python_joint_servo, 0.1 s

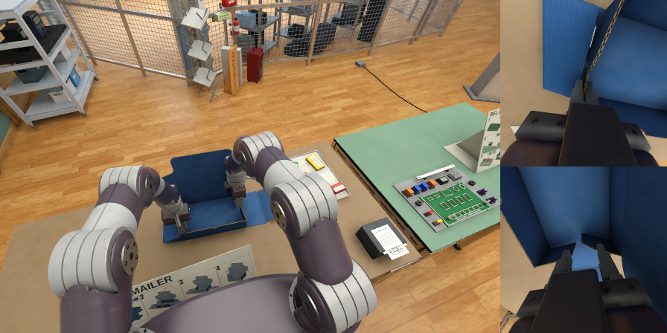R joints -8 54 34 60 0 30 -80, 517 -123 85, 2 1 -100, 100 -3 2, 50. L joints -10 58 33 67 0 22 9, 481 115 45, 0 0 -100, -1 -100 0, 7. Torso joints 934. Base. Camera 11 -26 905, 61 -18 -77, -29 -96 0
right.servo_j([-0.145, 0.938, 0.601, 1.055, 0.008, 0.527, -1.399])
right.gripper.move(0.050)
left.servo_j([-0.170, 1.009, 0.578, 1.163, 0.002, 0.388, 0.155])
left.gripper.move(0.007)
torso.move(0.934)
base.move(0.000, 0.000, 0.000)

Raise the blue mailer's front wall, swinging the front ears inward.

right.servo_j([-0.145, 0.948, 0.592, 1.049, 0.004, 0.555, -1.390])
right.gripper.move(0.051)
left.servo_j([-0.160, 1.025, 0.585, 1.159, -0.004, 0.379, 0.126])
left.gripper.move(0.000)
torso.move(0.932)
